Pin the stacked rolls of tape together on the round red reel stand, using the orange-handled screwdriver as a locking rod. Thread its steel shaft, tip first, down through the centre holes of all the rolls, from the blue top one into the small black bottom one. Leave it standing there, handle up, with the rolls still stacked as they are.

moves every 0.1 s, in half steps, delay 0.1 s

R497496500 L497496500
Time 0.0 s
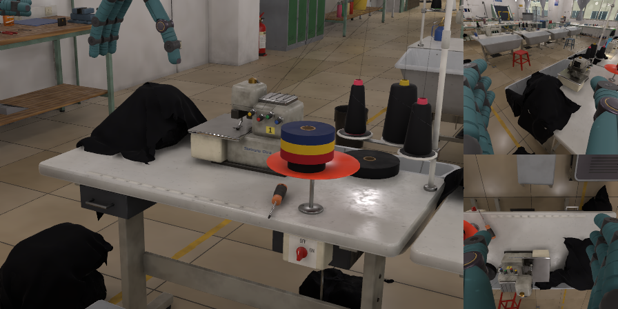C519 R439577700500600499413501549202t500381732i537616735m500616735r463616735e362424652 L326562832596512525525497403202t500620732i537383734m500383734r463383734e210446798

Ri500504499r500504499
Ri500517493r500517493
R496496498i500528487r500528487 L496498498
Ri500537478r500537478
hold
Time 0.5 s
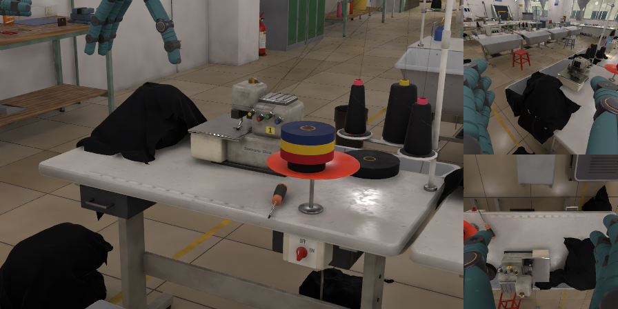C519 R439577700500600499413500549202t500381732i537637726m500616735r463637726e362424652 L326562832596512525525497403202t500620732i537383734m500383734r463383734e210446798

Ri500520485r500520485
Ri500511491r500511491
hold
Rt500501500
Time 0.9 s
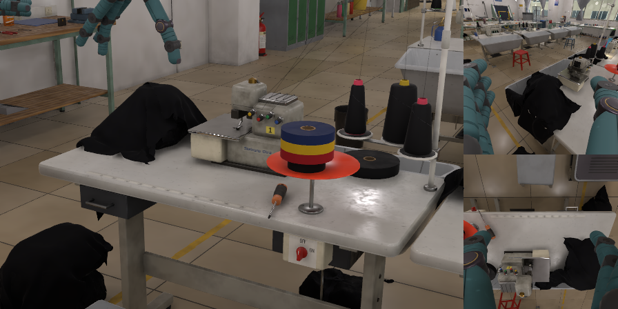C519 R439577700500600499413500549202t500380732i537662708m500616735r463662708e362424652 L326562832596512525526497403202t500620732i537383734m500383734r463383734e210446798

R499498498502502499500t500505500m500495500
R503500497500504497500
R511504494502508496500t500505500
R519510492502512493500t500504500m500496500
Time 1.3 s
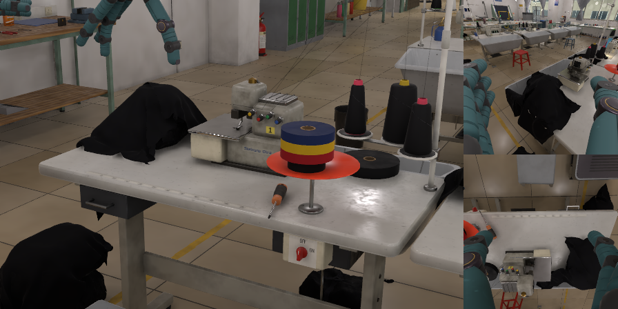C519 R440578699502600500414501551198t500386732i537664707m500611735r463664707e362424652 L326562832596512525526497403202t500620732i537383734m500383734r463383734e210446798

R530516489505518491500t500509500m500496500
R536520487506522488500t500504500m500495500
R543524483506526485500t500507500m500492500
R549526484506530482500t500499500m500499500
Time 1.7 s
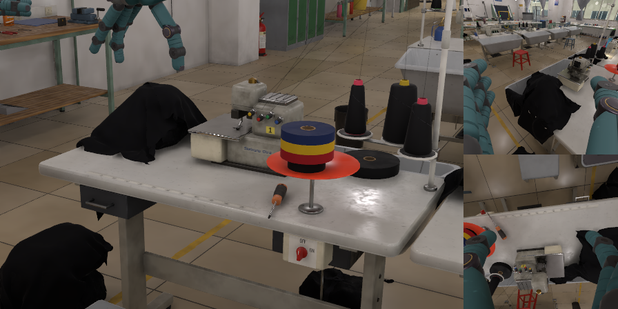C519 R448583697509600503423505564185t500392732i537664707m500605735r463664707e365425652 L326562832596512525526497403202t500620732i537383734m500383734r463383734e210446798

R553528483508532481500t500505501i500496504m500490502r500496504
R553530483509532480500t500498499i500501500m500499499r500501500
R552530481508530478500t500505499m500493499
R553528483506530479500t500509499m500492499
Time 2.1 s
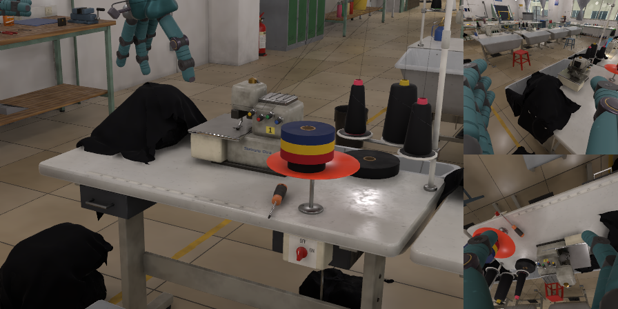C519 R460590694522598505441509581177t500394732i537664707m500599735r463664707e369428654 L326562832596512525526497403202t500620732i537383734m500383734r463383734e210446798

R553528486506532479500t500511500m500490500
R553530486506532479500t500509500m500490500
R553530483506532479500t500507500m500490500
R553530483506530479500t500506500m500496500
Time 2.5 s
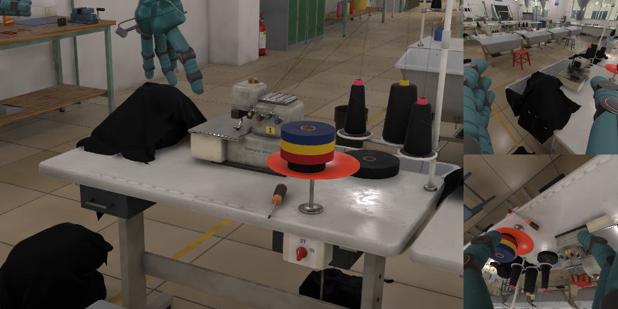C519 R471597692533594503460511591156t500404732i537664707m500588735r463664707e373430658 L326562832596512525526497403202t500620732i537383734m500383734r463383734e210446798

R553532486506530479500t500507500m500496500
R554536490505530481500t500508500m500496500e530532607
R553538496505528481500t500509500m500490500e529542634
R551542500505524483500t500509500m500495500
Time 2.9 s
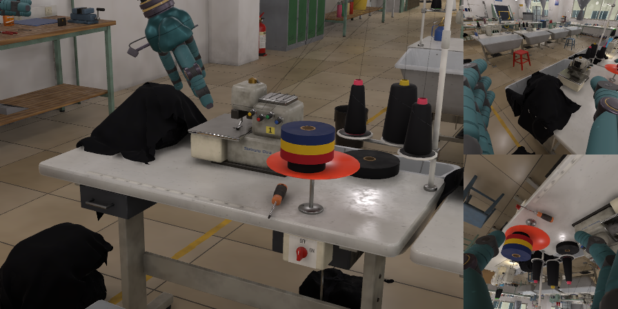C519 R484606689545589499485508599140t500413732i537664707m500581735r463664707e381437676 L326562832596512525526497403202t500620732i537383734m500383734r463383734e210446798

R549544504503524485500t500508500m500494500e518568681
R553548508502522483500t500507500m500495500e518586681
R556552511502522483500t500507500
R557562513502522483500t500507500m500495500
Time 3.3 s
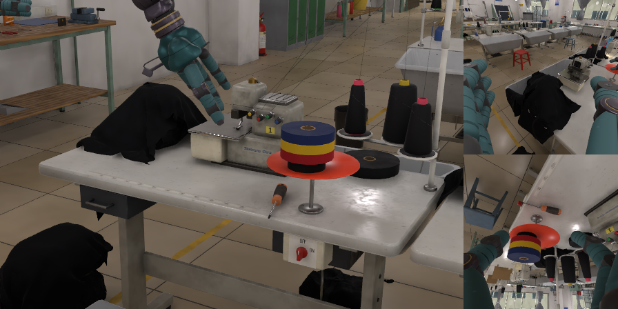C519 R493616690551586496500504600126t500421732i537664707m500575735r463664707e384447697 L326562832596512525526497403202t500620732i537383734m500383734r463383734e210446798

R558574517502524483500t500508500m500495500e524626638 L497496497
R562582522502526483500t500508500m500490500e521638630
R563584521503526482500t500507500m500495500e516648621
R560582520503522482500t500508500m500492500e510648605
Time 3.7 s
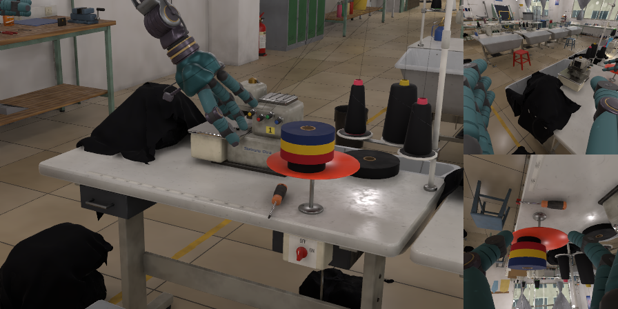C519 R508634694558581487522499598108t500430732i537664707m500566735r463664707e392475723 L326562832596512525526497403202t500620732i537383734m500383734r463383734e210446798

R559576516502520483500t500509500m500495500
R556572511503518485500t500511500m500489500
R553568508503514487500t500505499i500499501m500492499r500499501
R547562501501508489500t500511498i500494505m500481497r500494505
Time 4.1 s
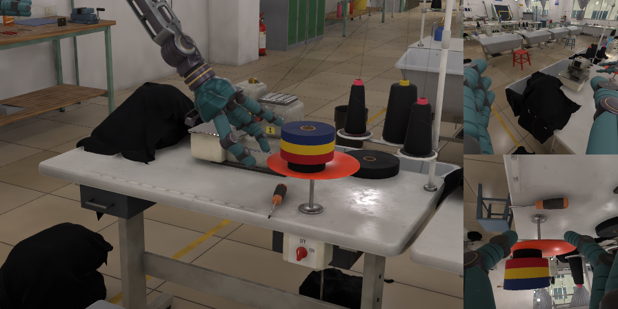C519 R519648696561577481535495594092t500439732i537664707m500559735r463664707e394495732 L326562832596512525526497403202t500620732i537383734m500383734r463383734e210445798

R542552497501504492500t500503500i500501499m500498500r500501499
R532540495t500505500i500502498m500496501r500502498
R526528494t500504501
R516518495t500505500i500498501m500491499r500498501
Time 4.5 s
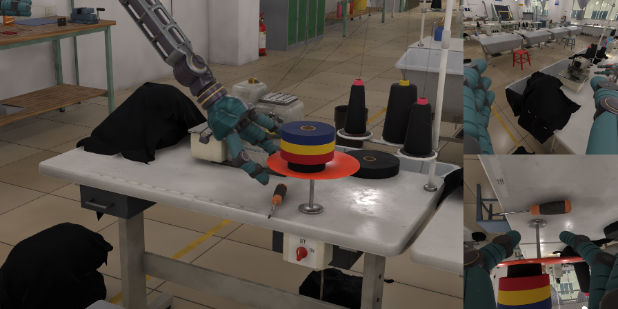C519 R529660696563575479539494592078t500445732i537664707m500551735r463664707e399514733 L326562832596512525526497403202t500620732i537383734m500383734r463383734e209445798

R509512495t500511498i500492506m500481496r500492506
R503504497t500502500i500501499m500497500r500501499
Rt500499500m500506501
Rt500496501
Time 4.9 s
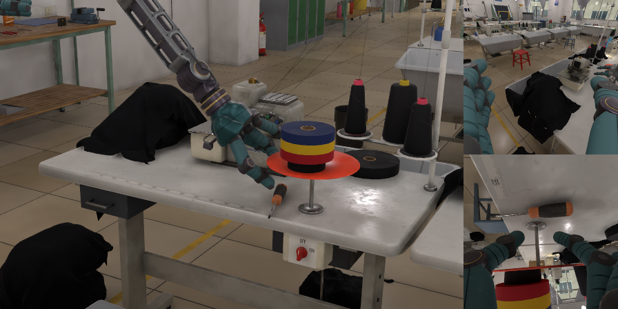C519 R530662695564574479538493592061t500451731i537660710m500540733r463660710e400517732 L326562832596512525526497403202t500620732i537383734m500383734r463383734e209446798

hold
hold
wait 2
R497490500
hold
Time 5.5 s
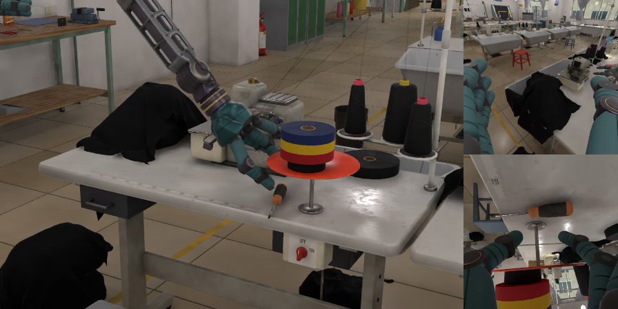C519 R530662695564574479538493592073t500448732i537664707m500549734r463664707e400516732 L326562832596512525525497403202t500620732i537383734m500383734r463383734e210446798

hold
hold
hold
R503506497
R509518495
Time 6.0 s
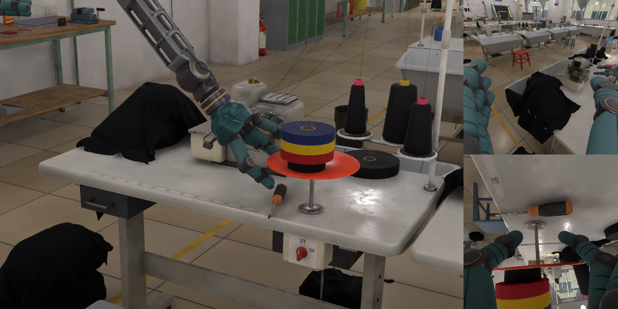C519 R530662695564574480538493592073t500448732i537664707m500549734r463664707e400517732 L326562832596512525526497403202t500620732i537383734m500383734r463383734e210446798

R519532492
R524540491
R524538491502500499500
R521530491
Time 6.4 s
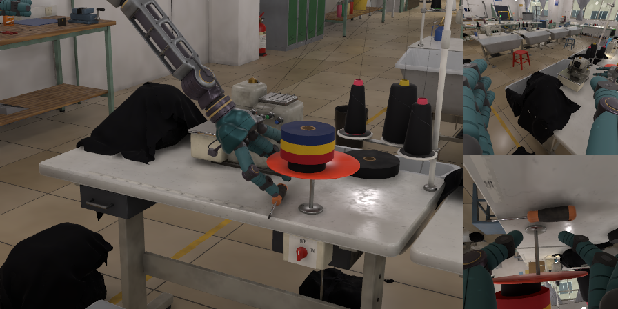C519 R535669694563574479538494592073t500448732i537664707m500549734r463664707e403526727 L326562832596512525526497403202t500620732i537383734m500383734r463383734e210446798

R516520492
R511514494
R497508500
R485502504502496499500
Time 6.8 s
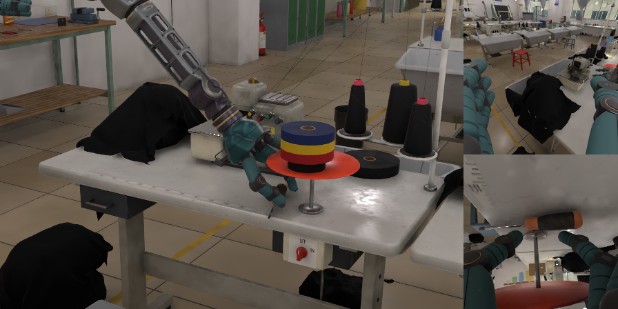C519 R539675692563574479538493592073t500448732i537664707m500549734r463664707e405531724 L326562832596512525526497403202t500620732i537383734m500383734r463383734e209446798

R473496511500488497500
R466494512499478498500
R462496513500470500500
R460496512498466501500
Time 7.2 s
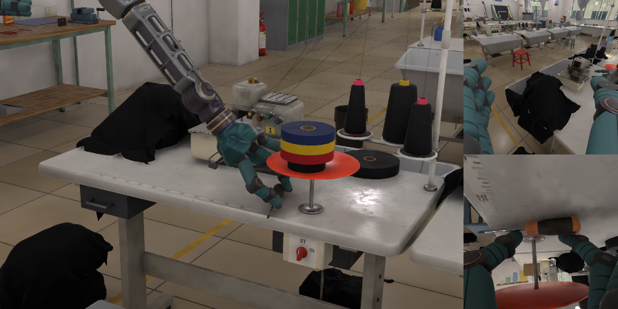C519 R533675695566574486528493596073t500448732i537664707m500549734r463664707e403527727 L326562832596512525525497403202t500620732i537383734m500383734r463383734e210446798

R460498512500462500500
R460496514500460500500
R459498510501460502500
R459498510501460502500
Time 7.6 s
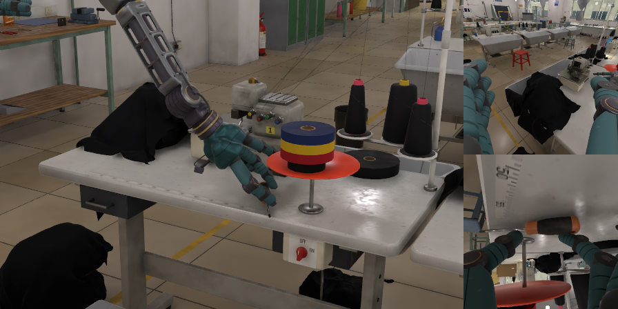C519 R526675698568573504501494600073t500448732i537664707m500549734r463664707e404523725 L326562832596512525525497403202t500620732i537383734m500383734r463383734e210446798

R459498507501460502500
R458498506501460502500
R458498503501460502500
R460498502501460502500
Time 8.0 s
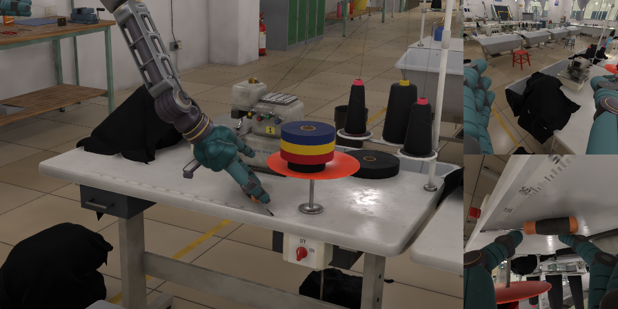C519 R519675700565574520476494597073t500448732i537664707m500549734r463664707e407522722 L326562832596512525525497403202t500620732i537383734m500383734r463383734e210446798

R463498499501462502500
R469494500503466503500
R481488502503476503500
R491480505501486502500
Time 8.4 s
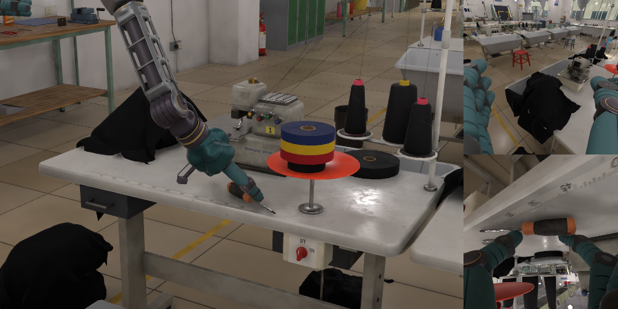C519 R510675701556574537450494586073t500448732i537664707m500549734r463664707e410522715 L326562832596512525525497403202t500620732i537383734m500383734r463383734e209446798

R494468505501492502500
R492458499498494501500
R483458501490488503500
R479464509481480502500
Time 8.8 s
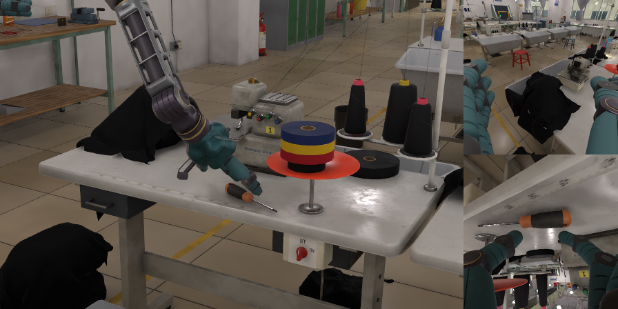C519 R509670702553575540445494584073t500448732i537664707m500549734r463664707e410519714 L326562832596512525525497403202t500620732i537383734m500383734r463383734e210446798

R476468515477474503500t500503500i500497502m500496500r500497502
R473472517474472503500t500501500i500501500m500500501r500501500
R471470516473472504500t500503500i500499501m500496500r500499501
R473470517473472504500t500499500i500502498m500501500r500502498e466480551
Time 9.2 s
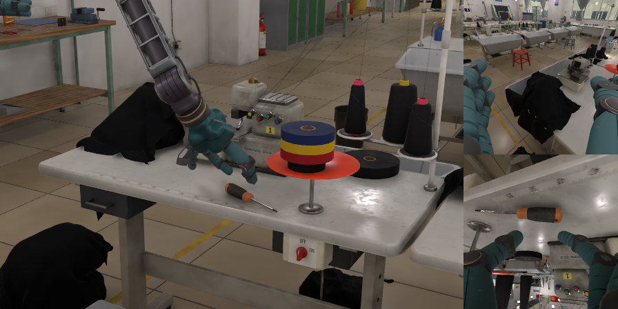C519 R504664704546581537432505573070t500449732i537662708m500547734r463662708e406512721 L326562832596512525526497403202t500620732i537383734m500383734r463383734e210446798

R476474515473472504500m500501500e468486546
R479482515473472504500t500500501i500501499m500501500r500501499e468496546
R485488510471472503500t500501500e473502540
R488494507471472503500t500501500e475510539
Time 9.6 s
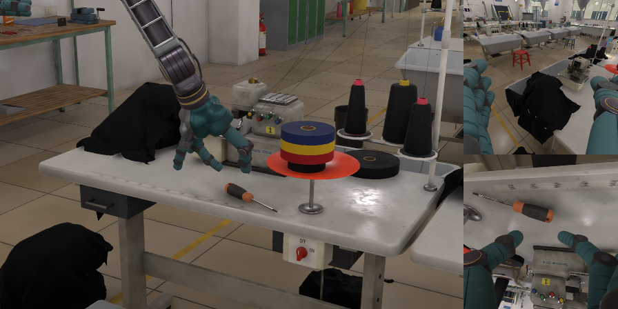C519 R499660707536589527417518553071t500449732i537664706m500548735r463664706e398508732 L326562832596512525526497403202t500620732i537383734m500383734r463383734e209446798

R492498506471472503500e478520536
R492500506473472504500t500501500m500499500
R492500506473472504500
R491500508473472501500
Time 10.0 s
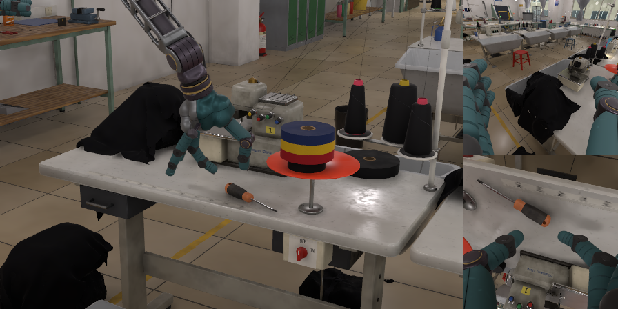C519 R497660708529594516408524530070t500450732i537664706m500548735r463664706e394511738 L326562832596512525526497403202t500620732i537383734m500383734r463383734e210446798

R494498505473472501500
R494498505473472501500t500501500
R498498501473474501500
R497498503473472501500
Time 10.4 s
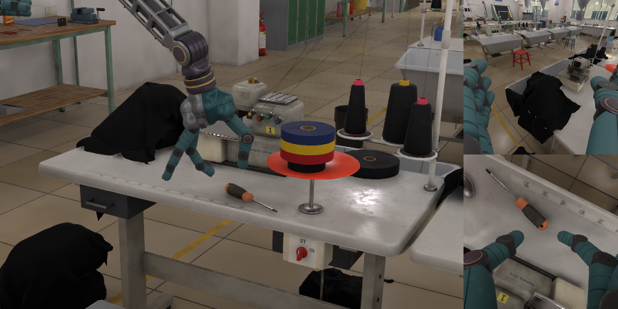C519 R496661708526596505404526508069t500450732i537664706m500547735r463664706e390514743 L326562832596512525526497403202t500620732i537383734m500383734r463383734e210446798

R498496501471472503500e468544536
R497498503473472501500m500499500
R498498504473474501500
R498498501473474501500
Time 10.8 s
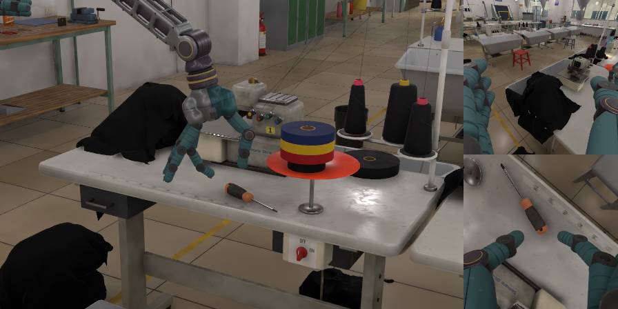C519 R496661708525596490405522480068t500451732i537664706m500547735r463664706e383523751 L326562832596512525526497403202t500620732i537383734m500383734r463383734e209446798

R498500501473472501500
R500500500473472501500t500501500
R502500499473472501500m500499500
R502500499473472501500
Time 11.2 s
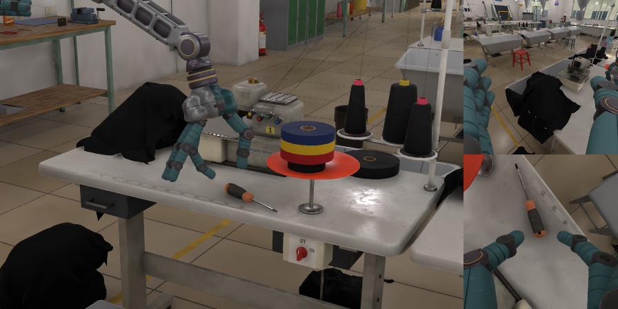C519 R497661708526594478410516460068t500451732i537664706m500546734r463664706e379528755 L326562832596512525526497403202t500620732i537383734m500383734r463383734e209446798

R500502500473472501500
R499500498474474500500
R499500498479478499500
R499498498484484500500
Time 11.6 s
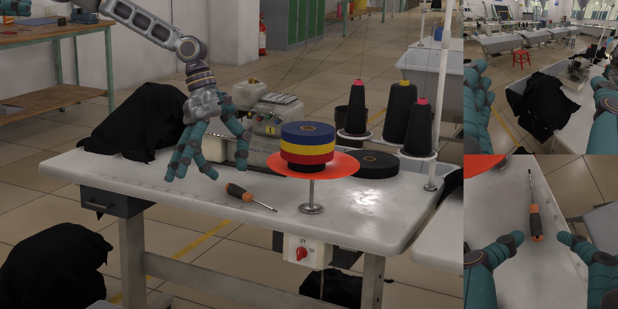C519 R498662708530589466420504440066t500451732i537664706m500546734r463664706e373537759 L326562832596512525526497403202t500620732i537383734m500383734r463383734e209446798

hold
hold
hold
hold
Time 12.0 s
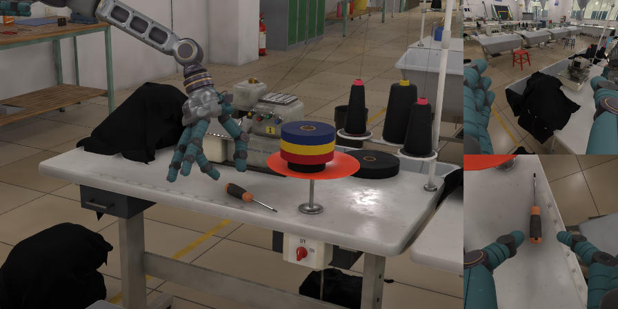C519 R498662708533587462425500434066t500451732i537664706m500546734r463664706e370540760 L326562832596512525526497403202t500620732i537383734m500383734r463383734e209446798

hold
hold
R497498497
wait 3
R509498498500498500500t500503500m500497500
